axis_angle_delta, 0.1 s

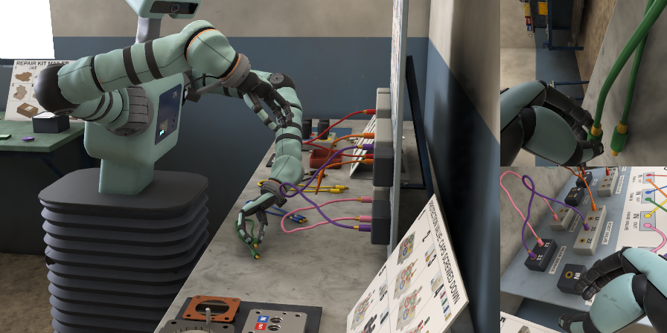R 479 -460 386, 58 -20 -79, 33 94 0, 27, tips 13 20 104, 18 59 105, 3 59 105. L 375 -199 43, 18 -63 -75, 91 40 -12, 8, tips 12 -28 104, 19 -49 105, 3 -48 105. Base. Camera 673 -1674 659, -19 94 -28, 98 20 -2

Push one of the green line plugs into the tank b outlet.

right position: 0.0 0.0 0.0; rotation: -0.97 0.14 -0.20 0.1; gripper: 2.7; thumb: 0.0 0.0 0.0; index: 0.0 -0.1 0.0; middle: 0.0 -0.1 0.0
left position: -0.2 0.8 3.4; rotation: 0.04 0.69 -0.73 0.3; gripper: 0.0; thumb: 0.2 -1.3 -0.4; index: -0.1 1.0 -0.4; middle: 0.0 0.3 -0.2
base: 0.0 0.0 0.0
